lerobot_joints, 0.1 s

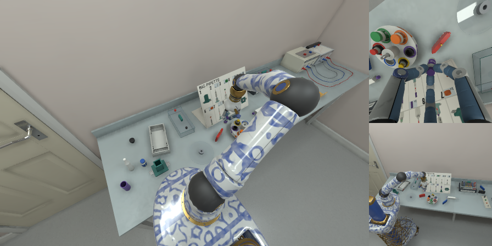R joints 89 44 49 98 -39 55 -59, 343 -394 957, 2 -1 -100, 84 55 1, 13, tips 0 -14 146, 13 7 146, -13 7 146. Torso joints 578. Base. Camera 5 112 1596, 53 -32 -78, -52 -86 0
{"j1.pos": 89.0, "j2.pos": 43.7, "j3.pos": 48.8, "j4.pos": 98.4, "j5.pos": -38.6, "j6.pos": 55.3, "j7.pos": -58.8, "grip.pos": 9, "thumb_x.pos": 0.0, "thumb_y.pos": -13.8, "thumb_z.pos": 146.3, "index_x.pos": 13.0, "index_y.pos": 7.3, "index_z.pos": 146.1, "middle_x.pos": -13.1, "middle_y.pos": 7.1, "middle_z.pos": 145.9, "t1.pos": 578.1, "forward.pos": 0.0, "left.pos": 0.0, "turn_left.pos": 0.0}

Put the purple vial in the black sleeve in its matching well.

{"j1.pos": 90.5, "j2.pos": 46.5, "j3.pos": 46.5, "j4.pos": 93.4, "j5.pos": -39.7, "j6.pos": 57.0, "j7.pos": -59.0, "grip.pos": 0, "thumb_x.pos": 0.0, "thumb_y.pos": -6.9, "thumb_z.pos": 142.9, "index_x.pos": 3.6, "index_y.pos": 1.8, "index_z.pos": 141.1, "middle_x.pos": -4.2, "middle_y.pos": 1.8, "middle_z.pos": 141.3, "t1.pos": 578.9, "forward.pos": 0.0, "left.pos": 0.1, "turn_left.pos": 0.0}
